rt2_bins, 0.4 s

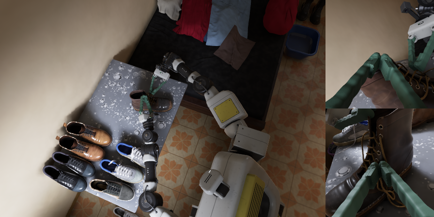R 731 -469 102, 14 95 -28, 99 -16 -3, 0. L 740 -382 190, 53 -85 4, -59 -40 -71, 0. Camera 352 135 1540, 17 -34 -93, -93 -38 -4

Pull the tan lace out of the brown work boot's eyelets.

0 117 94 132 127 128 125 255 128 128 128 128 128 128 254
